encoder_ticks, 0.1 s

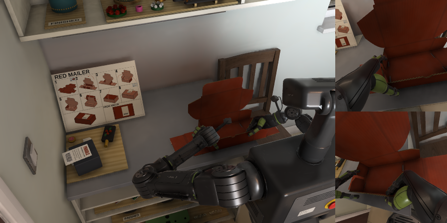R joints 15 30 -13 109 66 -75 59, 442 -107 836, -23 85 -47, 89 -2 -47, 3, tips 14 26 124, 20 41 122, 4 48 126, -12 54 120, -27 65 109. L joints 49 43 -67 124 29 -75 95, 444 74 830, 3 -42 -91, -98 -20 6, 96, tips 15 -13 127, 24 -132 106, 2 -132 108, -13 -131 105, -30 -124 85. Torso joints 364. Base. Camera -335 487 1794, 72 -19 -66, -29 -96 -3
2217,2385,1904,3292,2794,1191,2723,3,14,26,124,20,41,122,4,48,126,-12,54,120,-27,65,109,2603,2535,1281,3463,2374,1192,3130,96,15,-13,127,24,-132,106,2,-132,108,-13,-131,105,-30,-124,85,364,0,0,2048

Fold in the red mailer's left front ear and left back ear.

2219,2386,1902,3292,2795,1186,2726,19,15,18,124,22,58,123,4,65,126,-12,66,121,-27,76,109,2603,2535,1282,3461,2377,1193,3129,96,15,-13,127,22,-132,106,3,-132,109,-13,-131,105,-31,-125,83,364,0,0,2048
